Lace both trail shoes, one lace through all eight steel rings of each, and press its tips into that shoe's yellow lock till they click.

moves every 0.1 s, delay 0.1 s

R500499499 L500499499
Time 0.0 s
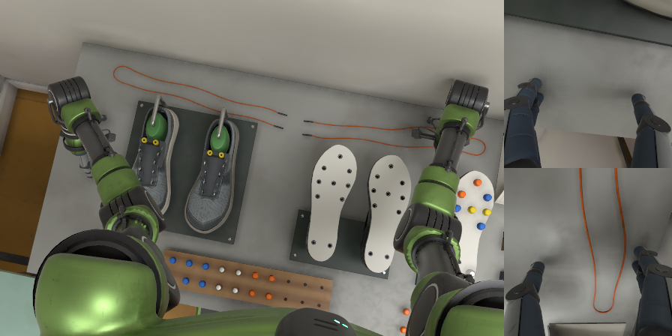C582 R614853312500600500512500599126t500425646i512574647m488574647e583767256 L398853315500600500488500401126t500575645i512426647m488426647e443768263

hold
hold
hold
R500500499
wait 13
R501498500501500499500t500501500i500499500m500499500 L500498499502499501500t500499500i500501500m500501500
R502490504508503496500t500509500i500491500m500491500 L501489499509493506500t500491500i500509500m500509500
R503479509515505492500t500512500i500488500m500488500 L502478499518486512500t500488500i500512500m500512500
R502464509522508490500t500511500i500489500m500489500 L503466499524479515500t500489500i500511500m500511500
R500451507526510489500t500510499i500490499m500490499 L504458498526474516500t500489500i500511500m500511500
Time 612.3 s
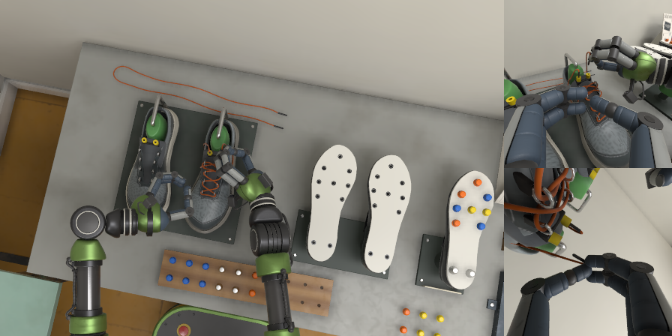C582 R482817306439483577456426449000t500496629i512505631m488504630e520790171 L464819288568534565569499428003t500511629i512491630m488491631e415793179

hold
hold
L500499499
R500499499
hold
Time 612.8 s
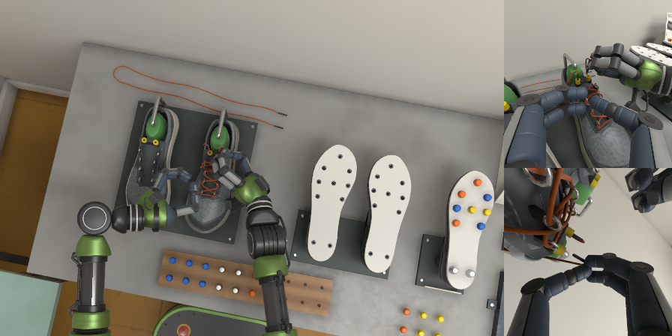C582 R482818305439484577456426450000t500496629i512505631m488504630e519790171 L465820289568534565569500428003t500511629i512491630m488491631e415793179

R500500498499500499500 L501495502495496502500
R500502498497501496500 L503488509484488506500
R501504499497501495500 L505481515475480510500
R501504499 L507476519470476512500
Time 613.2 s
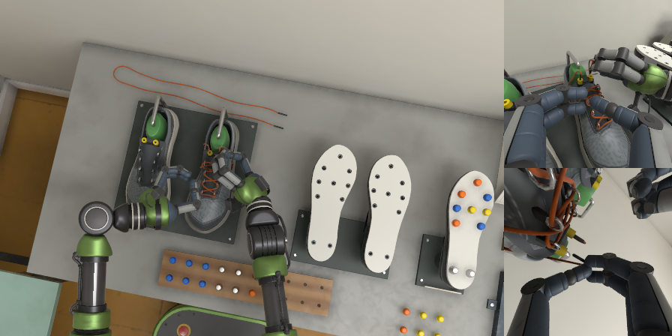C582 R481819305439488578453426452000t500496629i512505631m488504630e519790170 L466817292558548566577494437003t500511629i512491630m488491631e416793180

R501504500 L508476520468474513500
R501503499 L509478521466472512500
R500502499 L511482521465469511500
R500502499 L513486520464466509500
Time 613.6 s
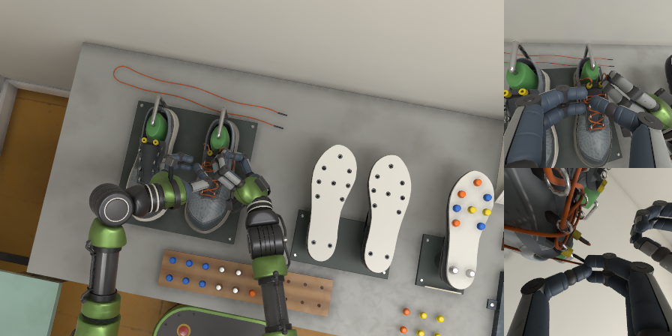C582 R482820305439489578452427452000t500496629i512505631m488504630e519790170 L468811299529578555594487469003t500511629i512491630m488491631e420790191

R500502499 L516492519464464507500
R500502499 L519497518465462505500
L520500518465462504500
L520502517466461504500
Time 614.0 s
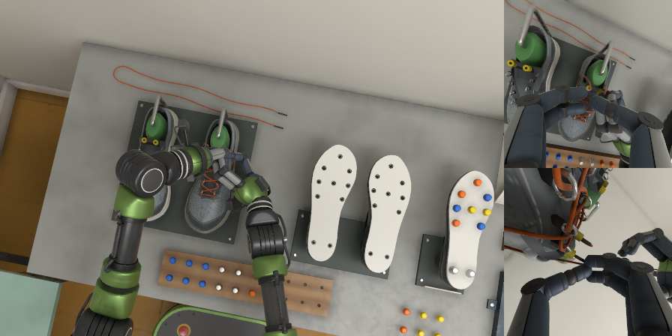C582 R482821305439489578452427452000t500496629i512505631m488504630e519790171 L473810306506597524598490517003t500511629i512491630m488491631e428781209

L516501514473468503500
L510500507484480502500
hold
hold
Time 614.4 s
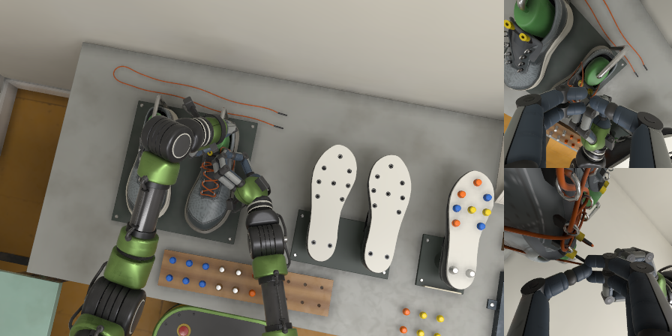C582 R482821305439489578452427452000t500496629i512505632m488504630e519790171 L477811309499600500589500545003t500511629i512491630m488491631e434773221

hold
L500500499
hold
hold
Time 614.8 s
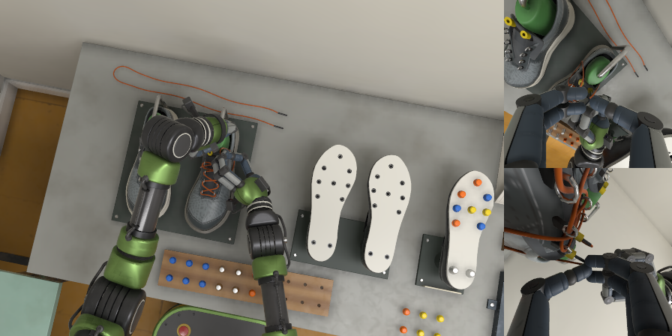C582 R482821305439489578452427452000t500496629i512505632m488504630e519790171 L477811309500600500589500545003t500511629i512491630m488491631e434773221

hold
R500501499499500503500 L504504498
R500502499499500506500 L508510497
R500502499499500509500 L512516496
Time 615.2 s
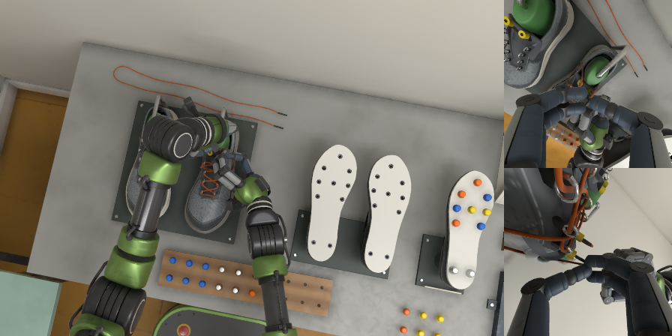C582 R482821305439488578454425453000t500496629i512505632m488504630e519790171 L478812309500600500589500545003t500511629i512491630m488491631e434773220

R500503499499500509500 L513519496
R500503498498499509500 L510518497
R500503498498499509500 L506516498
L502512499
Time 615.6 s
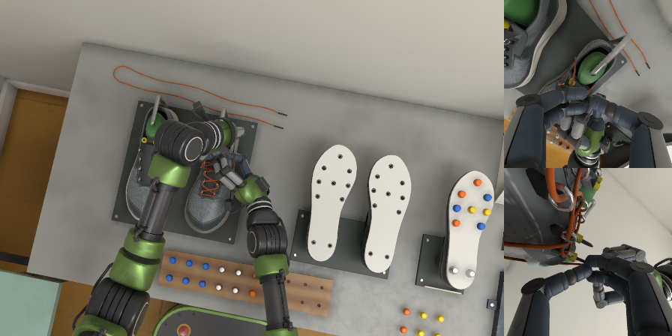C582 R482822305440482578463419454000t500497629i512506632m488504630e520789172 L482818308499600500589500545003t500511629i512491630m488491631e436773220

R499502499 L500509499
R499501499500500501500 L500507499
R499502499 L499506499
L499506499
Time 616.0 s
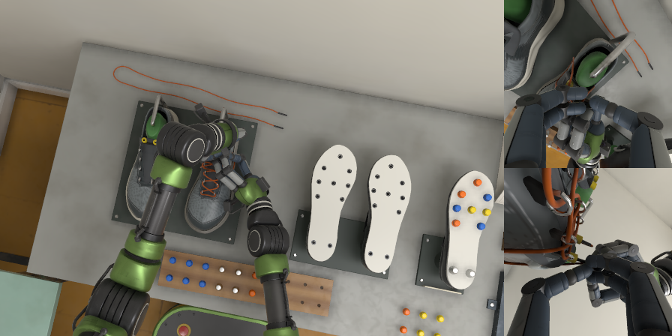C582 R482822305441481578465418454000t500497629i512506632m488504630e520789172 L482821308500600500589500545003t500511629i512491630m488491630e436774219

R499502499 L498506498
R499502499 L498507498
R499502499 L498508498
L498509498m500498502
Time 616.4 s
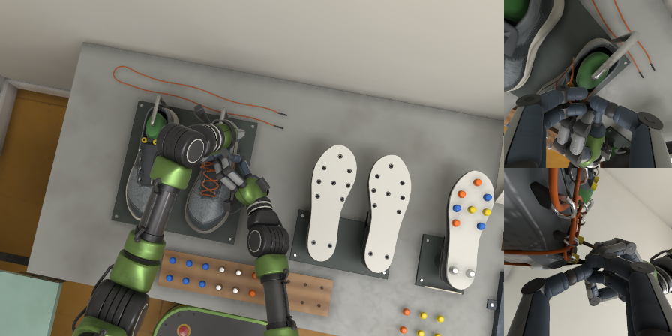C582 R482823305441481578465418454000t500496629i512505632m488504630e519789173 L482823308500600500589500545002t500511629i512491630m488492629e435774219

R499500500 L497508498m500498503
Lm500497504
L498505497m500496505
Rt500503498i500495497m500497498 Lm500495506
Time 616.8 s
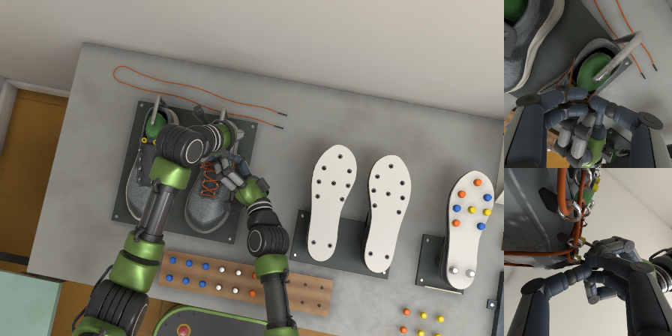C582 R482823305441481578465418454000t500496629i512505632m488503630e519789173 L481824308500600500589500545001t500511629i512491630m488494628e435774219

Lm500494507
Lm500493507
Lm500492507
Lm500491508
Rm500497499
Rt500501499i500498498m500499499 Lm500490508
Rt500497500i500502499m500503500 L499506497m500489508
Rt500494500i500504499m500506500 Lm500489508
Rt500493501i500505499 Lm500488509
Rt500493502i500506500 Lm500488509
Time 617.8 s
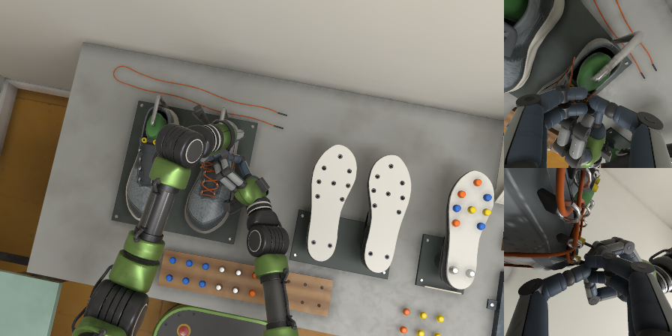C582 R482824305441481578465418454000t500493627i512505630m488507630e519789173 L481824308500600500589500545002t500511629i512491630m488493629e435774219

Rt500493502i500506500m500503501 Lm500487509
Rt500493503i500507500m500503501 Lm500487509
Rt500493504i500507501m500503502 Lm500486509
Rt500493504i500507502m500503502 Lm500486509
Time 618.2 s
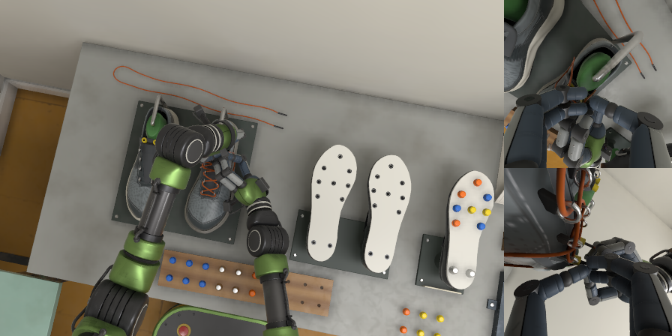C582 R482823305441481578465418454003t500489629i512509629m488510630e519789173 L481824308500600500589500545002t500511629i512491630m488492630e435774219

Ri500505503m500500501 L499505497
Rm500499500 L500495497m500486509
R500499499500500499500t500499501 L500483497
R502497496500500494500t500500501 L497472496
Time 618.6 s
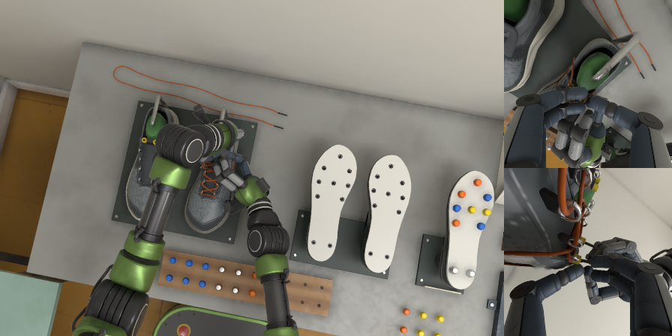C582 R482824305441481578465418454009t500485631i512513630m488510631e519789172 L481822308500600500589500545005t500511629i512491630m488487634e435774219

R504494492501501489500t500501500i500501502 L492466494m500492504
R508488486501501487500t500503499i500498501 L484466491m500502499
R511482482501501488500t500503498i500497499 L477470489m500510494
R513475482t500503499i500496499 L472474488m500511493
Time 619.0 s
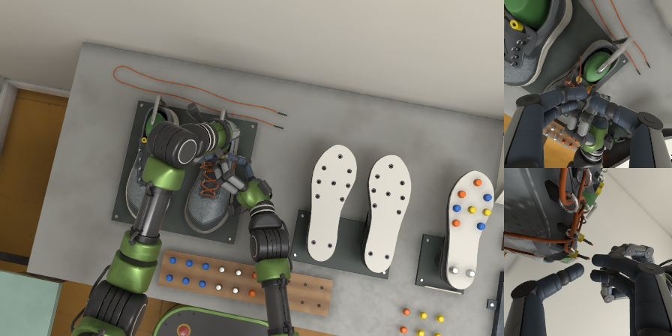C582 R484821301439488579455424454007t500487630i512512632m488510631e521791166 L477811305500600501589500545007t500511629i512491630m488482636e433776218

R512474483t500502499 L470477488
R508481488 L472479488m500504497
L475482489
L483487492
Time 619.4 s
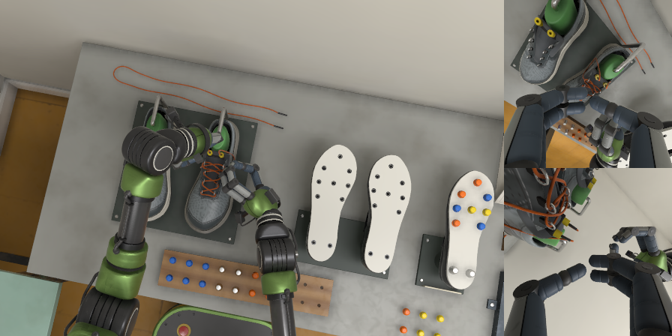C582 R488814297439490579452425454003t500489630i512510631m488510631e522792160 L468804301500600501589500545003t500511629i512491630m488490631e429778215

hold
hold
hold
hold
R503490494 L507496491504506500500t500504500i500496500m500496500
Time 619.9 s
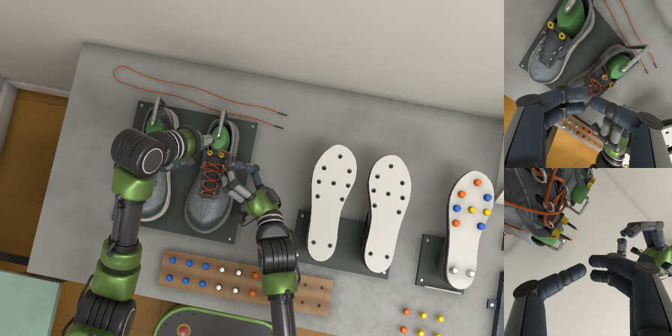C582 R488814297439490579452425454003t500489630i512510631m488510631e522792160 L465802301500600500589500545003t500511629i512491630m488490631e428778215

R508481489 L515493482508512500500
R518473482500502499500 L524489471513520501500
R528470476500505498500 L530486465516524501500
R540471470499508497500 L534484460519528502500
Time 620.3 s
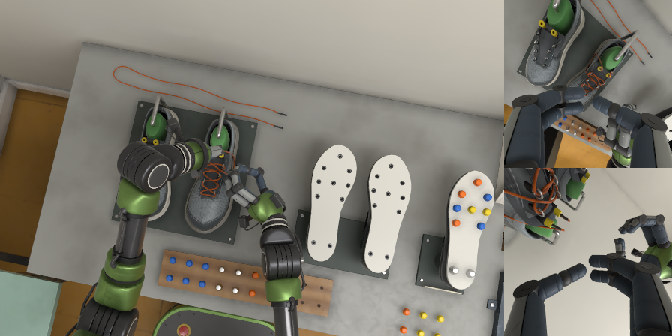C582 R493807293441491580451426455003t500489630i512510631m488510631e523793153 L472799294500599513596496527011t500515629i512487631m488487631e430782208

R548471467498510497500 L536485457520530502500
R554472464498511497500 L537489455519532502500
R555472463498512497500 L538495454518533502500
R556473463498512497500 L539505453515534503500
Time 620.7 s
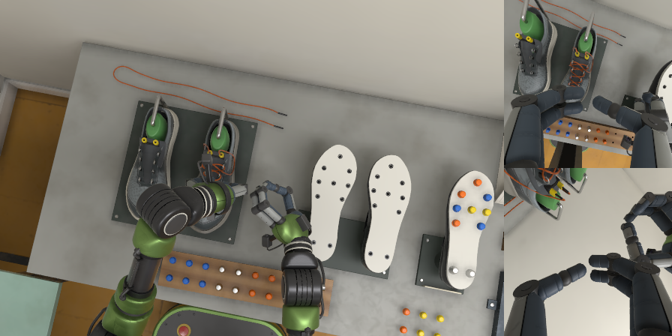C582 R511797281451495587443427463003t500489630i512510631m488510631e523794140 L485795279506593535599497490011t500515629i512487631m488486631e430787196

R556473463498512496500 L540515453513535503500
R556473463498512496500 L539524454510535504500
R556473462498512496500 L538528456508534505500
R556473463498512497500 L534528461506531505500
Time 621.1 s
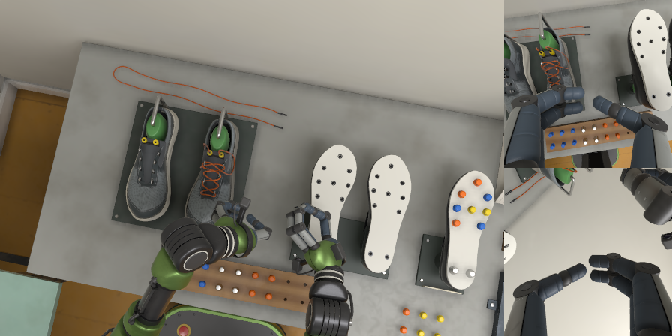C582 R531788269463500593435429474003t500489630i512510631m488510631e520793130 L500802264518589543587507451011t500515629i512487631m488486631e430790186

R556472463498512497500 L529525466505527504500
R555473464498512497500 L523520472504522503500
R553474465498512496500 L518516478503517503500
R548476468498511496500 L511510486502511502500
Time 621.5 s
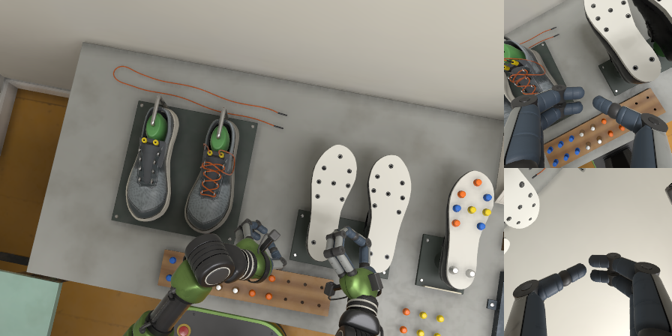C582 R551779257477503597429431486003t500489630i512510631m488510631e515792127 L509809254525587542569514429011t500515629i512487631m488486631e430791183

R542479472499509497500
R534483477499508498500
R526487482499506498500
R516492489 L499499499
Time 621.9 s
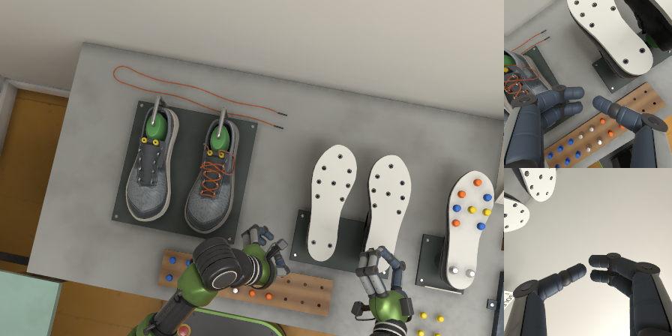C582 R564773249486506599426433494003t500489630i512510631m488510631e512792129 L511811253527587541565515426011t500515629i512487631m488486631e431791183

hold
R502498498
hold
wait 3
R498499500 L498500500
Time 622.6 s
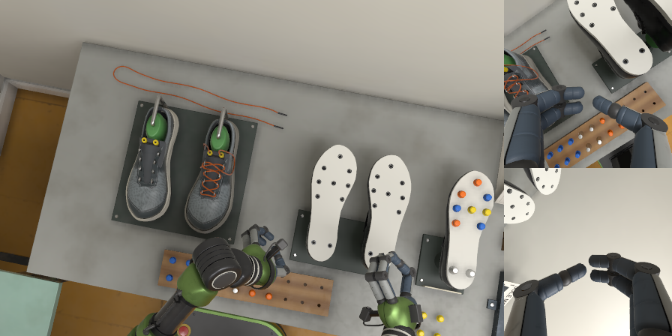C582 R566772248488506599426433495003t500489630i512510631m488510631e512792129 L511811253527587541565515426011t500515629i512487631m488486631e431791183

hold
hold
hold
hold
B505501500
